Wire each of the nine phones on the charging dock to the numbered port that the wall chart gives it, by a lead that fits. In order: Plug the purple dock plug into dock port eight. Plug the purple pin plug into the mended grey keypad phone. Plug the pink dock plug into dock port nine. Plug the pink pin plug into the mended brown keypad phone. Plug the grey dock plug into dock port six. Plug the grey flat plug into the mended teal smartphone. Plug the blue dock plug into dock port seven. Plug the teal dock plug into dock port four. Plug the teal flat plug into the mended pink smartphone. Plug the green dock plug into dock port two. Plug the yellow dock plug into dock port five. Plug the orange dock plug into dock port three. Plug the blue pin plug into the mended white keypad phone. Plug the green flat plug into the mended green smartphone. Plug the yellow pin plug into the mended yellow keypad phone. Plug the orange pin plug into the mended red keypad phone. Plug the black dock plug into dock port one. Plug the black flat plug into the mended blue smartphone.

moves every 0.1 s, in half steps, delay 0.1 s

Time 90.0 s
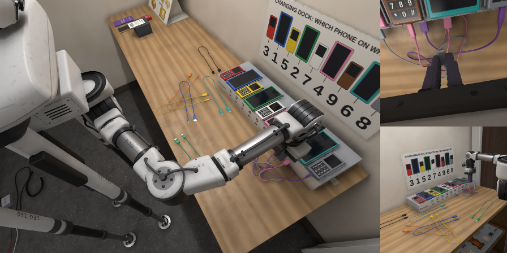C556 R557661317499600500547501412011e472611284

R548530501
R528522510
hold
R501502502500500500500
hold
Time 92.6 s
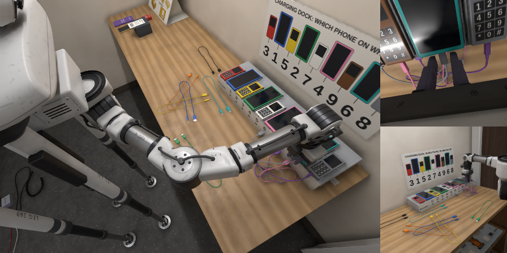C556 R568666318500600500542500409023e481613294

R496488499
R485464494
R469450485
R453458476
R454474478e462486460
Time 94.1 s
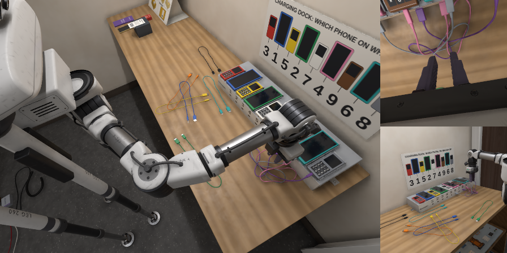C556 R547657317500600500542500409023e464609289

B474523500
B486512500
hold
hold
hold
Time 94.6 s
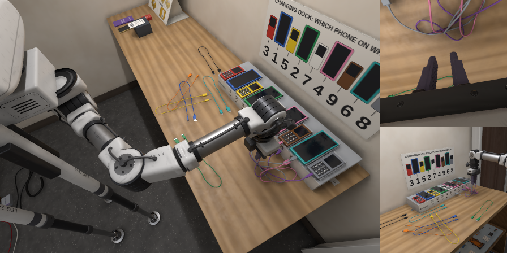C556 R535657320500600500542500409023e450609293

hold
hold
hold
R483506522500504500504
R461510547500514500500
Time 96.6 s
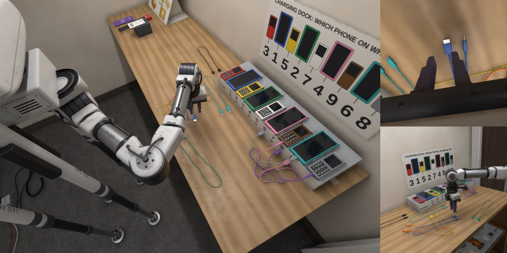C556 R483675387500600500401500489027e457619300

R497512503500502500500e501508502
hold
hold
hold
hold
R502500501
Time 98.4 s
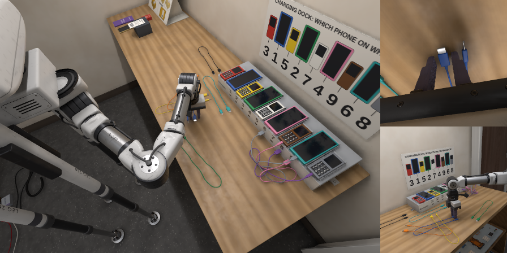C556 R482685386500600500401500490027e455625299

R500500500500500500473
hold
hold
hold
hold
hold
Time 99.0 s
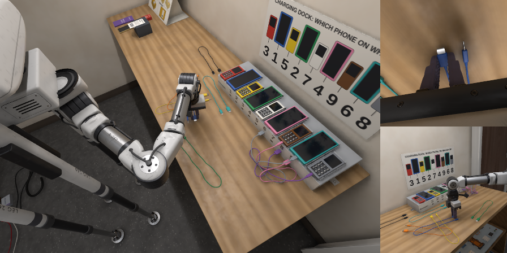C556 R482685386500600500401500490015e455625299

hold
hold
R500472500
R501446496500498500500e501468496
R510434480500492500500e493458488
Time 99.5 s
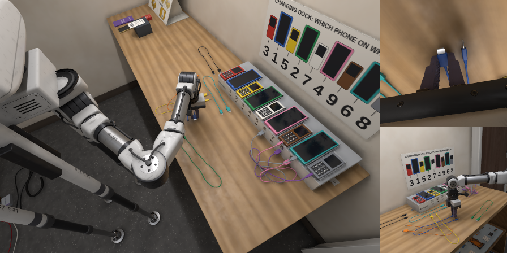C556 R482681386500600500401500490015e455624299

R521442456500482500500
R537462423500464500500
R549482396500446500500
R558492379500432500500e438494442
R561494376498422499500e445488453
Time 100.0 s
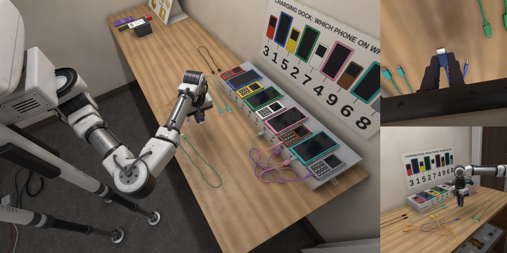C556 R490671368500600500408500461015e448617291

R568492380498418499500e456486464
R579488387498416499500e473492480
R596482407498416499500e505484504
R610480430498416499500e533482524
R625474465498416499500e563482548
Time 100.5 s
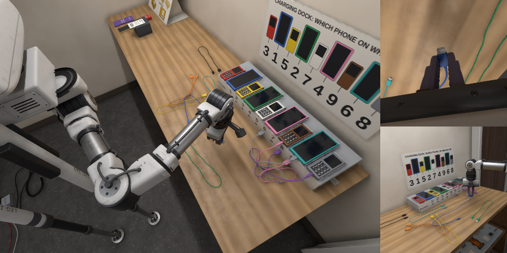C556 R513667339499600500463500407015e441614285

R633468493499416498500
R636470510499418498500
R632478513499422498500e582478597
R611498513499438498500
R583520509499458498500
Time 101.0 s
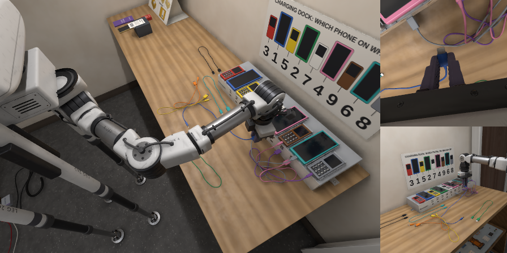C556 R542661339499600500525500403015e458610301

R550554508499472498500
R527580508499482498500
R512582508499490498500
R507564506
R503534505e503512505
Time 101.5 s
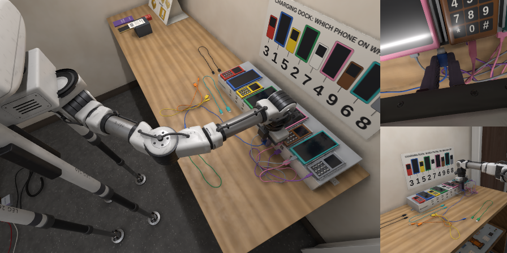C556 R552676340500600499542500409015e466617313

R501512502
hold
hold
hold
hold
R499500502
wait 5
R508500502500498500500
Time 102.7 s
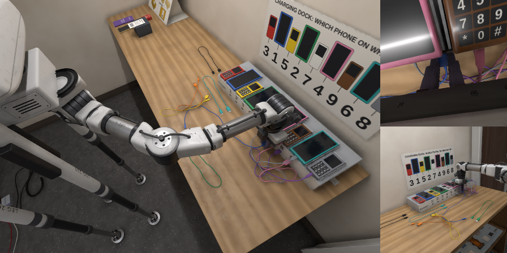C556 R552679341500600499542499409015e466618314

R513502504
R517502507500498500500
R517500507
R519498507
R520500510501500498500
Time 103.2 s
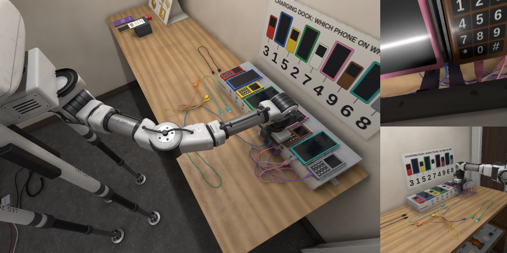C556 R555679342499600499543500410015e468618318

hold
hold
R504500501
R500500500
R498500499
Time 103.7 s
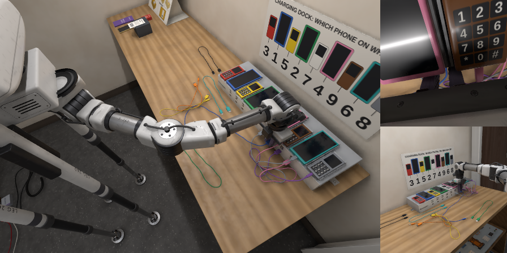C556 R556679342500600499544500410015e469618320

hold
hold
R498500499500500500512
hold
hold
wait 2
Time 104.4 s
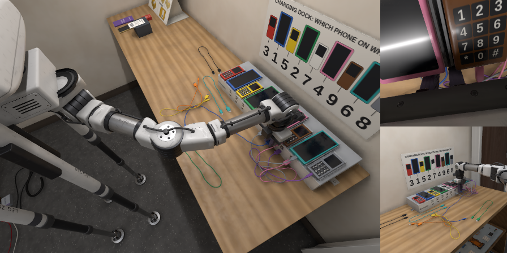C556 R556679342501600500543499410022e468618319

hold
R500496500
R494476500
R484456504500502500500
R469458527502514501500e489480474
R459476557504532501500e488486476
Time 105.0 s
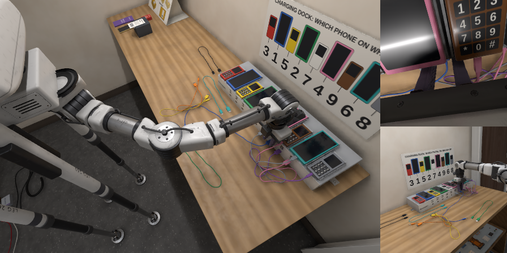C556 R554675343501600500543499410027e467617317

R450494579506558502500e491498481
R448500585508578502500e494506486
R448500587510590503500
R450498585510592501500
R452500586511592499500e493512490
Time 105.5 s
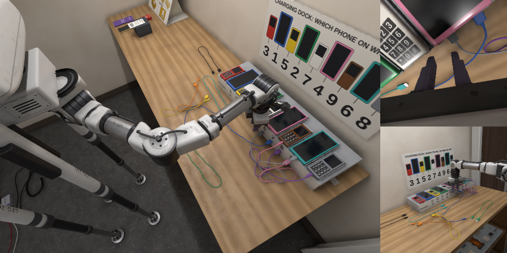C556 R543672361501600504492504400027e465616312

R453500584509592496500e494510492
R451500582509594496500e500508500
R451500584507592496500e505506510
R451504584506586495500e510504517
R454508580506574495500e514504525
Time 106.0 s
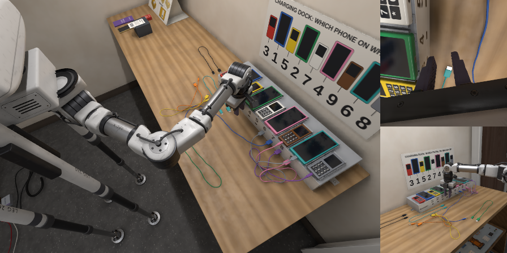C556 R529672384511599507418512444027e465619312

R466522559504550495500
R480530534502526499500
R492524514500510500500
hold
R500502500
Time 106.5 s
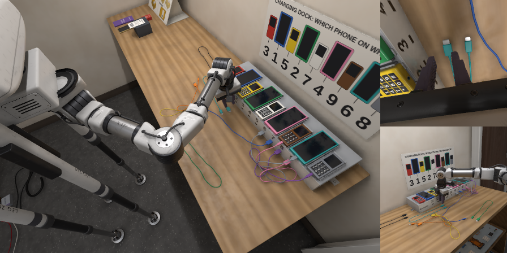C556 R523676395515599504405516472027e467621316

hold
hold
hold
R497512497
R493524496
R493534496
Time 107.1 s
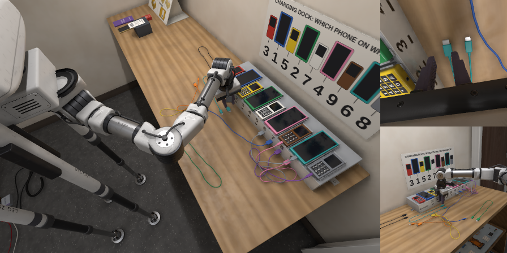C556 R523677395515599504405516472027e467621316

R498530499
R500522500
R500512500
hold
hold
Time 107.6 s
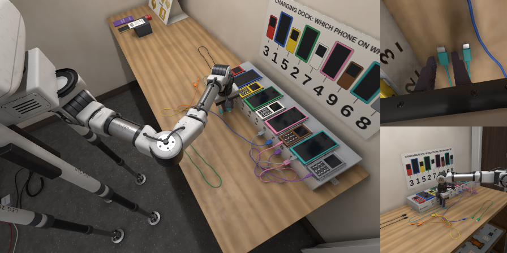C556 R522684394515599504405516472027e466625315

R500502500500500500497
R500502500500500500496
hold
hold
R500500500500500500497
hold
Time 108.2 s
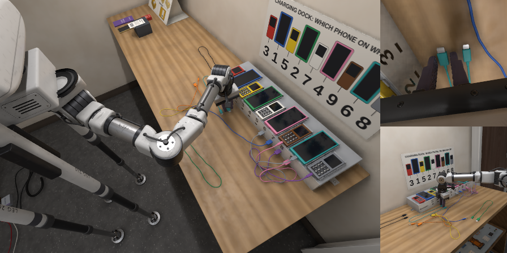C556 R522684394515599504405516472020e466625315

R500500500500500500497
hold
R500500500500500500497
hold
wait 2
R500472500500492500492e501478496
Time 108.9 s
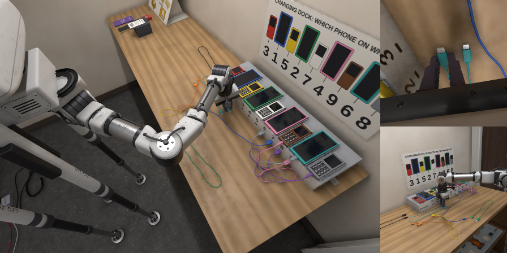C556 R522684394515599504405516472016e466625315

R501444496500480500492
R504436487499452502492
R507452475498424506500
R511474464496408507500e494482486
R513486456494404505500e490484483
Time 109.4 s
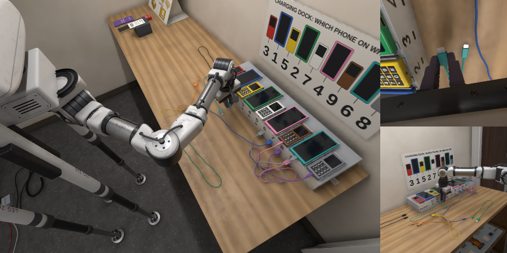C556 R523673392511599508418514444015e465620313

R513496454493402502500e493490488
R514500452493404502500e496496493
R515502450491404502500e497498495
R518500451494404500500e497494495
R527510458494408498500e505494506
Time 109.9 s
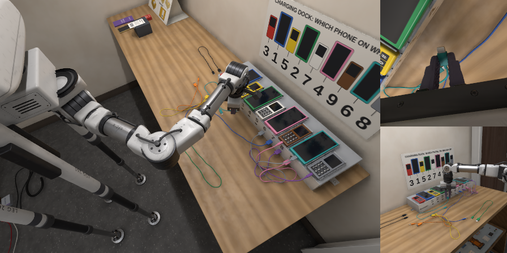C556 R526672380501600508488508401015e464618310

R537522465494418498500e507500512
R542530485494448498500
R541532502496478499500
R526524510
hold
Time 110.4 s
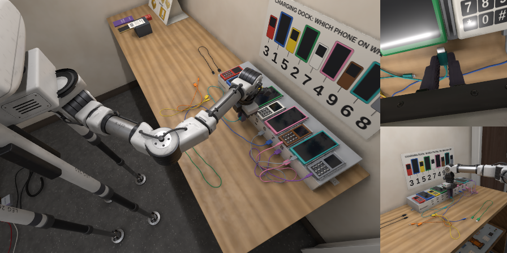C556 R536678374498600503543504410015e467619316

hold
hold
hold
R502498501509500505500
R506498502515500506500
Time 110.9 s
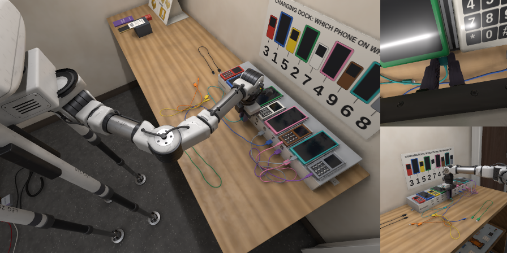C556 R536678374498600503543503410015e467619316

R506500500513502506500
R508500502
R511500505
R514500508
R516500509
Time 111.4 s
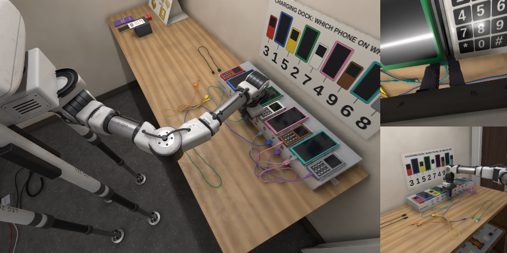C556 R538678375495599511542512410015e467621316

R518500509
R520502510
R519502507
R513502506
R508502502
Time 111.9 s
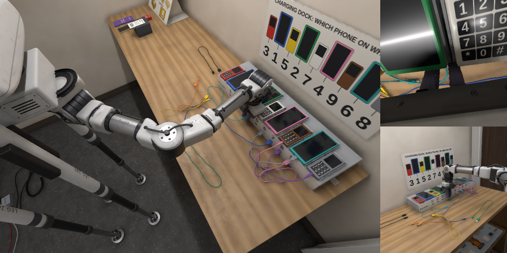C556 R539678375492599509542512410015e469621320

hold
hold
R500500500501500496500e496494491
R493500496
R487500494
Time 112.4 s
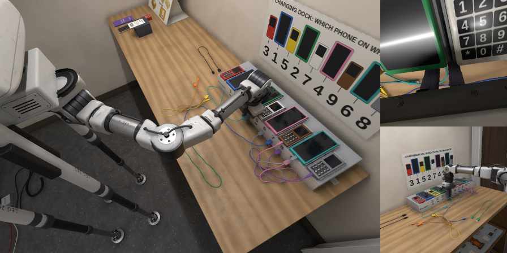C556 R539678375494599510542512410015e468621318

R485500494
hold
hold
hold
R502500501501496496500
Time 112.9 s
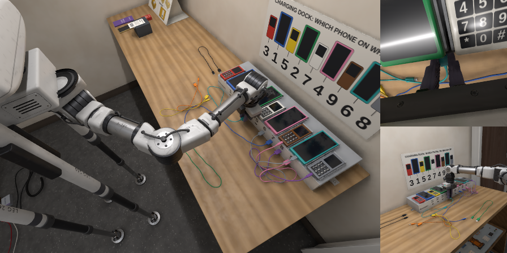C556 R536678374495599510542512410015e466621315

R506500502504494493500
R504500501504494493500
hold
hold
hold
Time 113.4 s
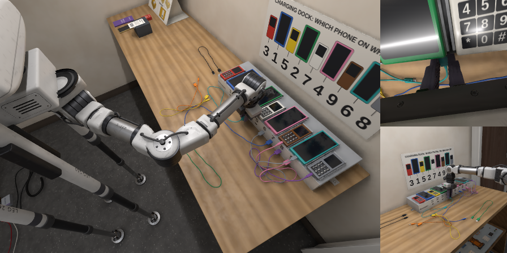C556 R537678375499599512546512412015e465622313

R502500501
hold
R505502504
R509502505
R511500505
R511500505
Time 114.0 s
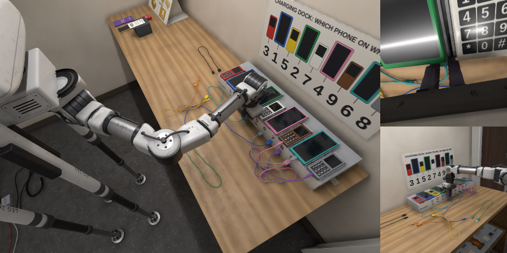C556 R538678375498599512546512412015e466622315

R511500505
R515500506
R518500509
R502502501501500498500
hold
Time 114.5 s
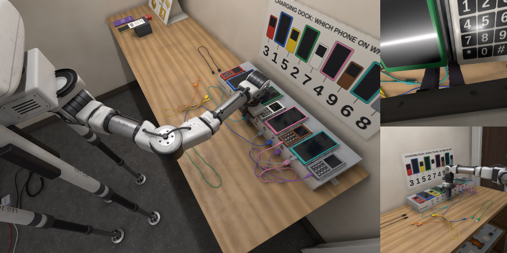C556 R539678375495599511546512412015e467621317

R500502500
hold
R502500501501502498500
hold
R500500500501500496500
R496500499
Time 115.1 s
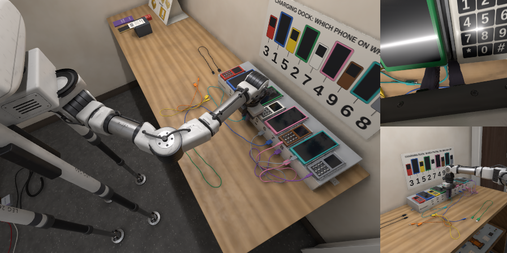C556 R539678375497599512545512412015e467622316

R491500495
R493498496
R496496499
R504496501
R507498504
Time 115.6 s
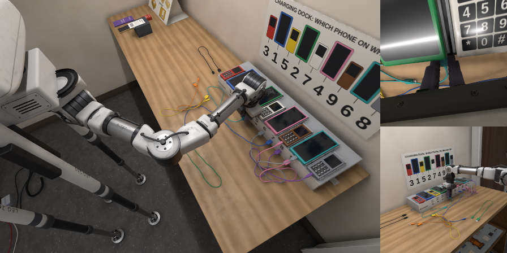C556 R537678375499599512546511412015e466622314

R511498505
R511500505
R515500506
R500502500500500500500
R500500500501502496500
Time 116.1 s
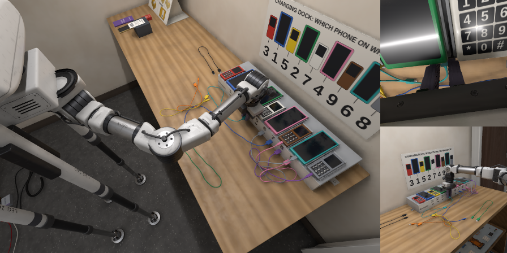C556 R538678375496599511546512412015e467622316

hold
hold
hold
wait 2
R499494498
R495492496
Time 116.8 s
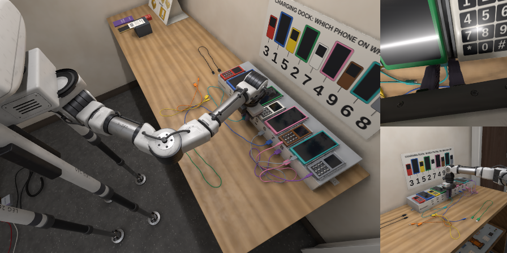C556 R538678375498599512545511412015e466622315

R495494496
R496506499
R501510502
R507506504
R509502505
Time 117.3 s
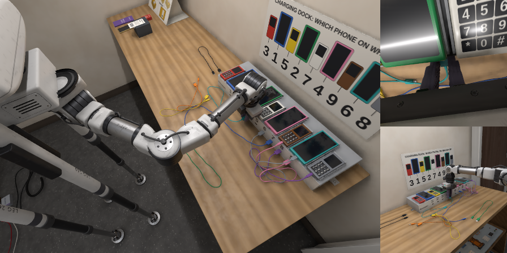C556 R538678375498599512545511412015e466622315

R511500505
R513500506
R515500506
R500502500500500500500
R500502500501500496500
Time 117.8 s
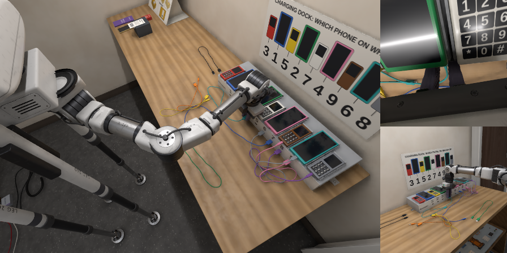C556 R539678375496599511546511412015e467622317

hold
hold
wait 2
R502500501502502499500
R498500499
R495500496501500498500
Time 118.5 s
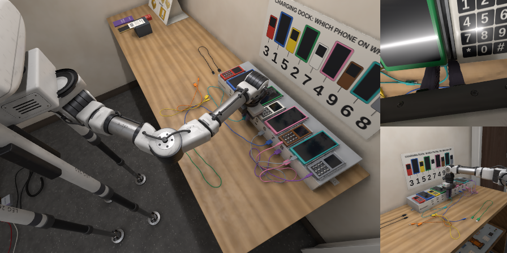C556 R539678375498599512545512412015e467623316

R491500495
R491500495
hold
hold
hold
R499500502493500502500
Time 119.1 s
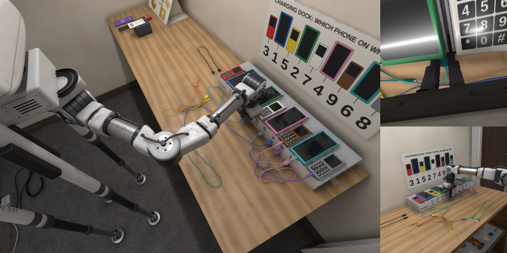C556 R537678375499599512546511412015e465623314

R499498502488500505500
hold
R500498500496500501500
hold
hold
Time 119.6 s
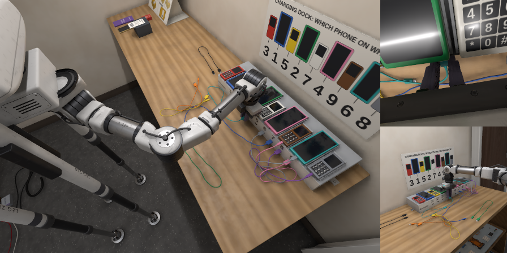C556 R537678375497600506545507411015e467622317

hold
hold
hold
R498500499
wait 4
R502500501
R506500502
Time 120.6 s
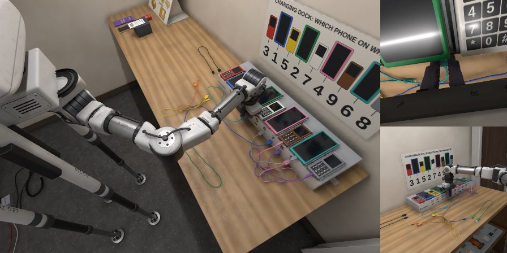C556 R537678375497600506545507411015e467622316

R508500502
R509500505
R511500505
R513500506
R515500506
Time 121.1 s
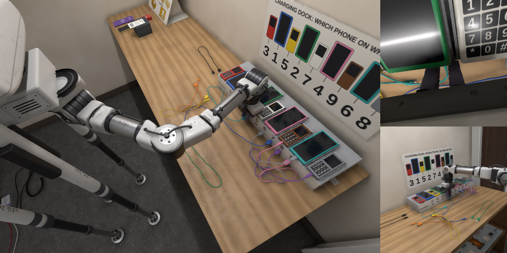C556 R538678375496600506545507411015e468622318

R502502501500500500500
R500500500501502496500
hold
hold
R502500501
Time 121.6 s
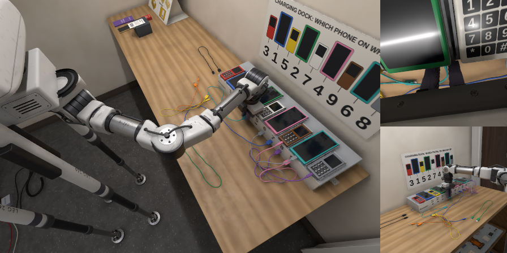C556 R538678375496600506545507411015e468622319

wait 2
R498500499
R494500498501500498500
R493498496
R495496496
R498496499
